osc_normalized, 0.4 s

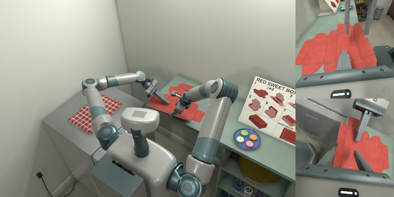R 558 157 48, 12 51 -85, 97 10 20, 77. L 615 251 18, 9 -79 -61, -99 -10 -2, 0. Base. Camera -424 -481 1316, 54 47 -70, 58 -81 -9

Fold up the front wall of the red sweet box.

[0.222, 0.016, 0.019, 0.000, 0.000, 0.000, -0.19, 0.004, 0.000, -0.003, 0.000, 0.000, 0.000, 1.00, 0.000, 0.000, 0.000]
